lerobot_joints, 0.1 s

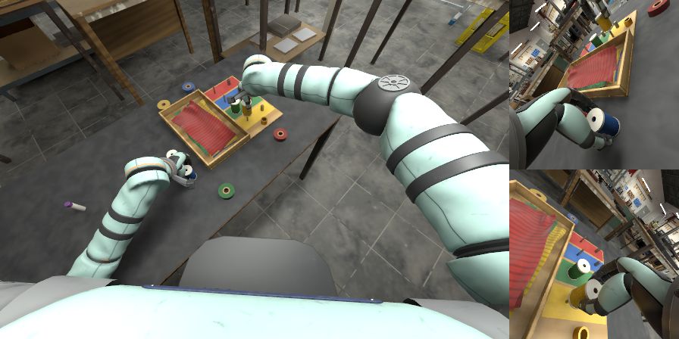R joints 91 15 -88 53 76 -53 65, 637 67 97, 0 0 -100, 93 36 0, 29, tips 12 17 105, 17 58 105, 3 59 105. L joints 2 28 -14 133 38 -102 65, 389 241 44, 0 0 -100, -100 -9 0, 48, tips 13 -9 105, 18 -70 105, 3 -69 105. Torso joints 220. Base. Camera 142 5 582, 44 3 -90, 5 -100 -1
{"right_j1.pos": 91.0, "right_j2.pos": 14.8, "right_j3.pos": -87.7, "right_j4.pos": 53.2, "right_j5.pos": 76.5, "right_j6.pos": -53.3, "right_j7.pos": 65.0, "right_grip.pos": 36, "right_thumb_x.pos": 11.7, "right_thumb_y.pos": 17.1, "right_thumb_z.pos": 104.5, "right_index_x.pos": 17.5, "right_index_y.pos": 58.1, "right_index_z.pos": 105.3, "right_middle_x.pos": 2.8, "right_middle_y.pos": 59.4, "right_middle_z.pos": 105.1, "left_j1.pos": 2.0, "left_j2.pos": 28.2, "left_j3.pos": -13.7, "left_j4.pos": 132.8, "left_j5.pos": 38.4, "left_j6.pos": -102.0, "left_j7.pos": 65.0, "left_grip.pos": 60, "left_thumb_x.pos": 12.5, "left_thumb_y.pos": -8.7, "left_thumb_z.pos": 104.7, "left_index_x.pos": 17.8, "left_index_y.pos": -69.8, "left_index_z.pos": 105.3, "left_middle_x.pos": 3.3, "left_middle_y.pos": -69.5, "left_middle_z.pos": 105.1, "t1.pos": 220.0, "forward.pos": 0.0, "left.pos": 0.0, "turn_left.pos": 0.0}

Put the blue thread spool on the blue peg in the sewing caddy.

{"right_j1.pos": 90.6, "right_j2.pos": 14.4, "right_j3.pos": -87.7, "right_j4.pos": 52.4, "right_j5.pos": 76.2, "right_j6.pos": -52.9, "right_j7.pos": 64.6, "right_grip.pos": 18, "right_thumb_x.pos": 12.7, "right_thumb_y.pos": 34.0, "right_thumb_z.pos": 100.6, "right_index_x.pos": 17.0, "right_index_y.pos": 46.7, "right_index_z.pos": 102.4, "right_middle_x.pos": 3.3, "right_middle_y.pos": 53.1, "right_middle_z.pos": 103.3, "left_j1.pos": 2.2, "left_j2.pos": 28.1, "left_j3.pos": -13.8, "left_j4.pos": 132.6, "left_j5.pos": 38.4, "left_j6.pos": -102.0, "left_j7.pos": 64.9, "left_grip.pos": 48, "left_thumb_x.pos": 12.5, "left_thumb_y.pos": -13.7, "left_thumb_z.pos": 104.7, "left_index_x.pos": 17.8, "left_index_y.pos": -64.6, "left_index_z.pos": 105.4, "left_middle_x.pos": 3.3, "left_middle_y.pos": -64.2, "left_middle_z.pos": 105.2, "t1.pos": 220.0, "forward.pos": 0.1, "left.pos": -0.1, "turn_left.pos": 0.0}
